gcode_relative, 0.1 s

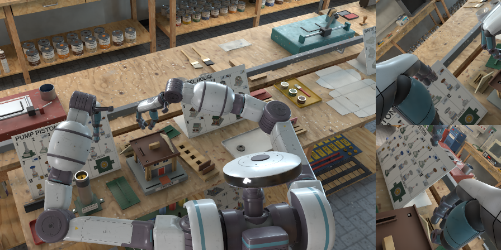R 744 320 215, 0 5 -100, 49 87 4, 9, tips 21 43 153, 34 73 154, 9 73 155. L 661 540 303, 0 0 -100, -100 0 0, 119, tips 22 14 152, 30 -130 154, 6 -130 154. Camera -663 388 1449, 74 -14 -66, -16 -99 3

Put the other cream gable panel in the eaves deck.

T1 G91 G1 X5.3 Y7.9 Z-5.0 A-0.3 B0.3 C-3.9 S9.3
T2 G91 G1 X0.0 Y0.1 Z0.0
